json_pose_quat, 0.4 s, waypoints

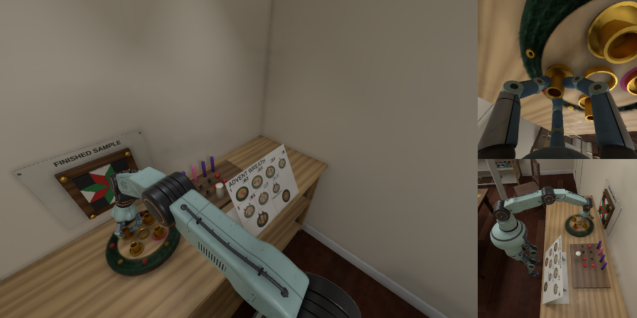R 679 176 74, 2 29 -96, -98 -18 -8, 23, tips 0 -20 146, 15 9 144, -18 10 147. Base. Camera 30 148 782, 56 -57 -60, -71 -70 0
{"arm": {"position": [0.679, 0.176, 0.074], "rotation": [0.119, -0.764, 0.628, 0.086], "gripper": 0.023, "thumb": [0.000, -0.020, 0.146], "index": [0.015, 0.009, 0.144], "middle": [-0.018, 0.010, 0.147]}, "base": [0.000, 0.000, 0.000]}

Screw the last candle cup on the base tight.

{"arm": {"position": [0.680, 0.179, 0.070], "rotation": [0.133, -0.819, 0.553, 0.080], "gripper": 0.028, "thumb": [0.000, -0.024, 0.146], "index": [0.018, 0.011, 0.145], "middle": [-0.021, 0.013, 0.147]}}
